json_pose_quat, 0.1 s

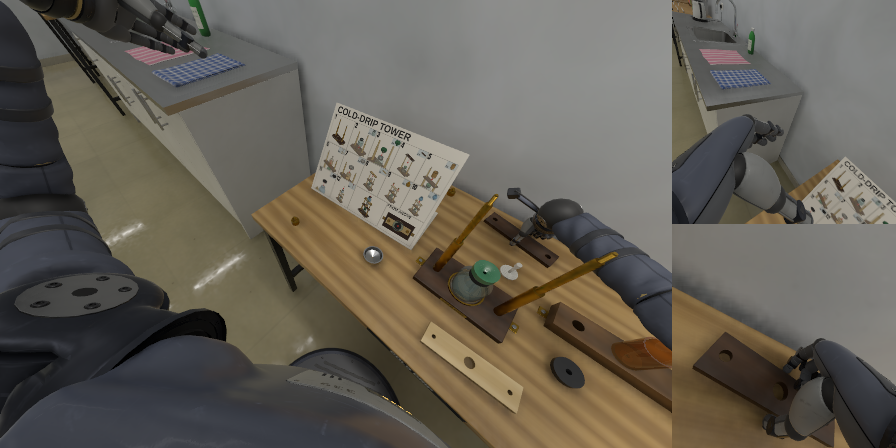R 688 -377 715, 0 0 -100, 82 -57 0, 40, tips 15 9 124, 15 84 125, 6 44 74, -10 40 66, -21 39 59. L 479 421 1183, 59 -49 -64, -64 -77 0, 96, tips 15 12 123, 21 -106 124, 4 -106 125, -13 -107 122, -28 -104 102. Base. Camera 119 26 1301, 56 21 -80, 35 -94 0
{"right": {"position": [0.688, -0.377, 0.715], "rotation": [0.001, -0.885, -0.465, -0.001], "gripper": 0.040, "thumb": [0.015, 0.009, 0.124], "index": [0.015, 0.084, 0.125], "middle": [0.006, 0.044, 0.074], "ring": [-0.010, 0.040, 0.066], "little": [-0.021, 0.039, 0.059]}, "left": {"position": [0.479, 0.421, 1.183], "rotation": [0.145, 0.851, -0.310, 0.399], "gripper": 0.096, "thumb": [0.015, 0.012, 0.123], "index": [0.021, -0.106, 0.124], "middle": [0.004, -0.106, 0.125], "ring": [-0.013, -0.107, 0.122], "little": [-0.028, -0.104, 0.102]}, "base": [0.000, 0.000, 0.000]}

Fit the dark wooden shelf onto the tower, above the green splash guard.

{"right": {"position": [0.688, -0.377, 0.714], "gripper": 0.034, "thumb": [0.015, 0.013, 0.124], "index": [0.015, 0.079, 0.125]}, "base": [0.000, 0.000, 0.001]}
